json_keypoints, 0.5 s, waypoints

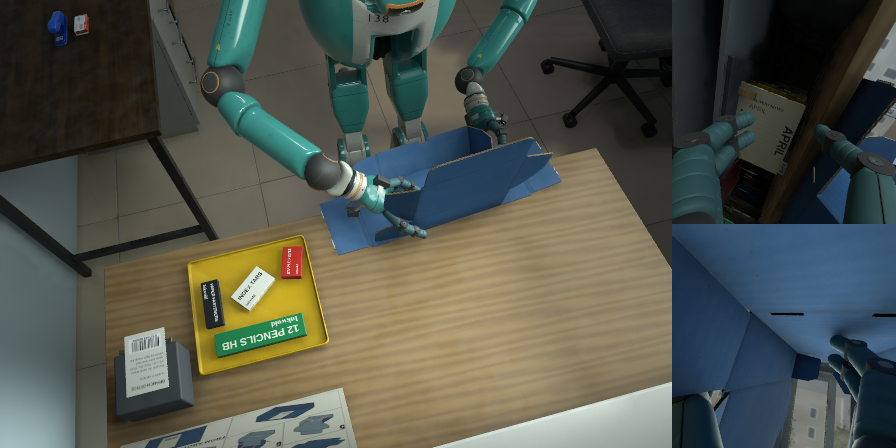R 531 -62 818, 26 78 -57, -96 17 -21, 100, tips 0 -59 146, 12 58 147, -12 58 147. L 379 196 710, 98 -3 -21, 21 27 94, 64, tips 0 41 145, 12 -40 146, -12 -40 146. Base. Camera 1038 -294 1774, -48 5 -88, 22 97 -6
{"right": {"points": [498.9, -155.4, 886.1, 588.4, -72.1, 830.7, 472.7, -51.5, 805.3], "thumb": [0.0, -59.4, 145.7], "index": [11.5, 58.2, 147.0], "middle": [-11.5, 57.6, 146.9]}, "left": {"points": [261.9, 199.7, 734.7, 388.0, 207.2, 749.6, 370.4, 184.3, 670.3], "thumb": [0.0, 41.5, 145.4], "index": [11.5, -40.0, 146.5], "middle": [-11.5, -40.0, 146.5]}, "base": [0.0, 0.0, 0.000]}

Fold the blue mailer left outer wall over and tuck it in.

{"right": {"points": [494.9, -153.8, 874.2, 585.3, -71.6, 819.5, 471.7, -50.7, 792.1], "thumb": [0.0, -57.8, 145.6], "index": [11.5, 57.4, 147.0], "middle": [-11.5, 58.5, 146.8]}, "left": {"points": [270.8, 221.3, 813.8, 397.0, 212.5, 800.3, 359.7, 194.0, 727.0], "thumb": [0.0, 41.7, 145.4], "index": [11.5, -39.8, 146.4], "middle": [-11.5, -40.6, 146.4]}}
